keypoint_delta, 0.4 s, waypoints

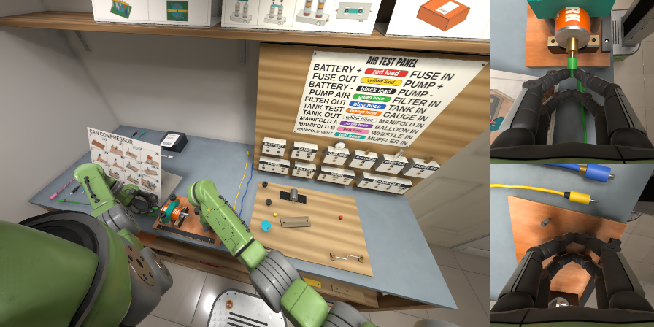R -138 715 300, 0 100 2, 1 2 -100, 0, tips 19 -3 145, 18 7 145, -18 4 145, -18 -5 145. L -425 698 368, 53 85 -6, -25 9 -97, 3, tips 19 9 147, 18 -10 147, -18 -6 146, -18 6 145. Base. Camera 748, 0 74 67, 100 0 0

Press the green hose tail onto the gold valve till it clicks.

R502520499501501496501500496t500516491i500475487m500475486r500525487 L498502502502499503499500495t500495498i498508497m500504498r500496499 B500500500
